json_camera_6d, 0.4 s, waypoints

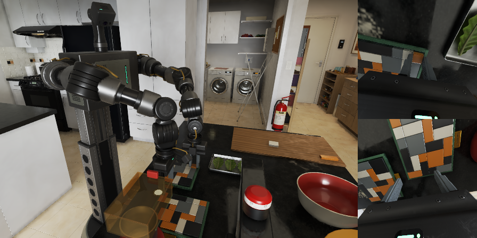R -44 236 728, 1 93 36, -30 35 -89, 82. L 73 218 956, 1 93 36, 95 10 -29, 25. Base. Camera 1496, 0 -93 -36
{"right": {"position": [-0.044, 0.236, 0.728], "rotation": [0.955, 0.102, -0.278, -0.296, 0.347, -0.890], "gripper": 0.082}, "left": {"position": [0.073, 0.218, 0.956], "rotation": [0.304, -0.347, 0.887, 0.953, 0.104, -0.285], "gripper": 0.025}, "base": [0.000, 0.000, 0.000]}

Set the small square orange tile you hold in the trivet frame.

{"right": {"position": [-0.044, 0.236, 0.728], "rotation": [0.955, 0.105, -0.276, -0.295, 0.344, -0.891], "gripper": 0.082}, "left": {"position": [0.072, 0.221, 0.957], "rotation": [0.295, -0.343, 0.892, 0.955, 0.103, -0.277], "gripper": 0.021}, "base": [0.000, 0.000, 0.000]}
